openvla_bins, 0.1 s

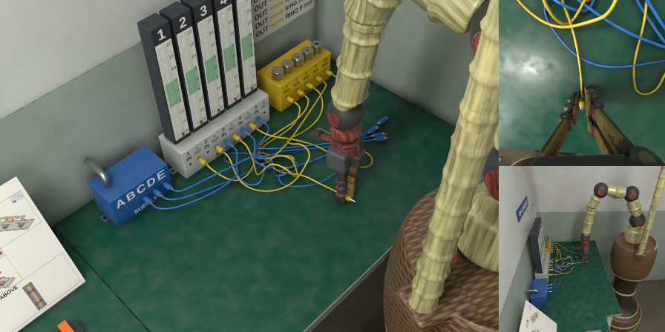R 243 68 1494, 10 68 72, 61 -62 50, 12. Base. Camera 1186, -6 -67 -74

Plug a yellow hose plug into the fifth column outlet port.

128 128 128 128 128 128 1 128 128 128
